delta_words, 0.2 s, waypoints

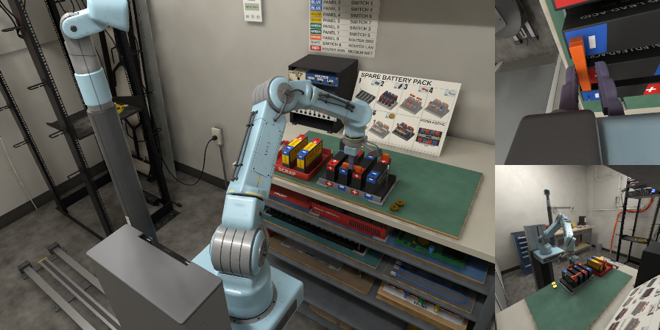R 301 704 1039, 0 100 0, 60 0 80, 21. Base. Camera 836, -5 54 84, 100 9 0

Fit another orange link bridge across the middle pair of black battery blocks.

R left 3 up 20 B500500500
